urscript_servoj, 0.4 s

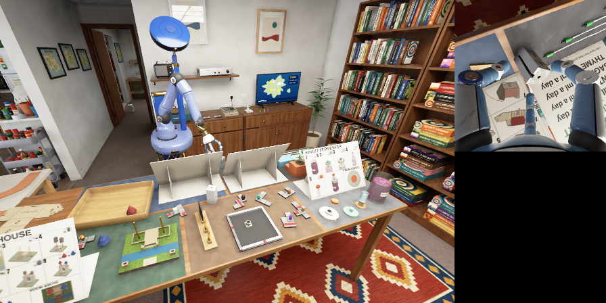R joints -49 25 -3 134 0 -9 1, 375 324 125, 36 34 -87, 61 62 50, 78, tips 0 -47 147, 40 24 147, -40 24 147. Torso joints 580. Base. Camera 1598 16 801, -84 28 -47, 32 95 -2
servoj([-0.8603, 0.4443, -0.0549, 2.3306, 0.0024, -0.1515, 0.0192])
rq_move(116)
set_thumb([0.000, -0.047, 0.147])
set_index([0.040, 0.024, 0.147])
set_middle([-0.040, 0.024, 0.147])
set_torso([0.580])
set_base([0.000, 0.000, 0.0000])

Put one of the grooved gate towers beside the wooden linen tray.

servoj([-0.8080, 0.5646, -0.0286, 2.2336, -0.0113, -0.1765, 0.0293])
rq_move(115)
set_index([0.041, 0.024, 0.147])
set_middle([-0.041, 0.023, 0.147])
